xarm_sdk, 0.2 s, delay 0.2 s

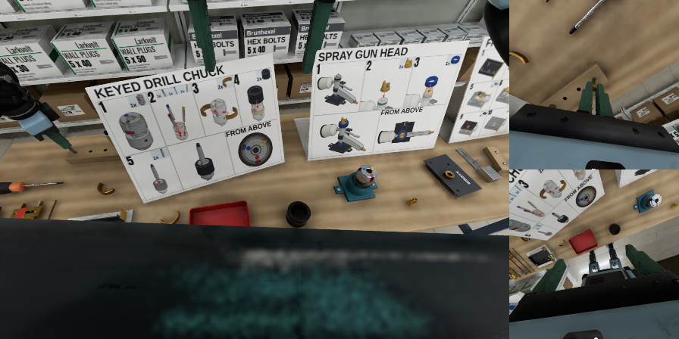R 366 7 393, 0 0 -100, 0 -100 0, 110. L 491 567 74, 5 2 -100, 65 76 5, 7. Base. Camera 110 3 531, 56 2 -83, 4 -100 0
right.set_servo_cartesian([365.6, 6.6, 393.1, -180.0, 0.1, 0.0])
right.set_gripper_position(850)
left.set_servo_cartesian([491.0, 567.3, 73.9, 177.2, 1.5, 139.2])
left.set_gripper_position(58)
base.move(0.0, 0.0, 0.0)

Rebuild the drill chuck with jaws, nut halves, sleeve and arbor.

left.set_servo_cartesian([489.0, 567.2, 100.9, 177.3, 1.5, 139.2])
left.set_gripper_position(1)
base.move(-0.1, -0.1, 0.0)
